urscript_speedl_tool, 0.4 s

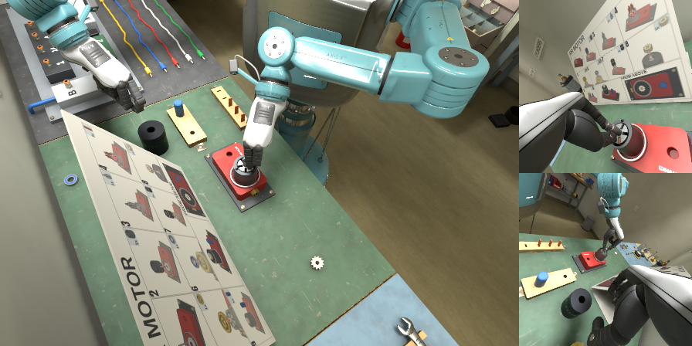R -243 479 464, 0 100 0, 83 0 -56, 31, tips 16 15 108, 16 79 109, 6 43 74. L 24 526 368, -4 99 -12, 16 12 98, 0, tips 16 -39 124, 17 -54 126, 7 -45 63. Base. Camera 621, 6 84 54, 100 -8 0

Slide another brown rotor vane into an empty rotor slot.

speedl(in_tool([0.000, 0.000, 0.000, 0.00, 0.00, 0.00]), a=5) # right
rq_move(171) # right
set_thumb([0.000, 0.000, 0.000]) # right
set_index([0.000, 0.000, 0.000]) # right
set_middle([0.000, 0.000, 0.000]) # right
speedl(in_tool([0.001, -0.010, -0.076, 0.00, 0.00, 0.03]), a=5) # left
rq_move(247) # left
set_thumb([0.000, 0.015, 0.001]) # left
set_index([-0.003, -0.017, 0.000]) # left
set_middle([0.000, 0.000, 0.003]) # left
set_base([0.000, 0.000, 0.000])
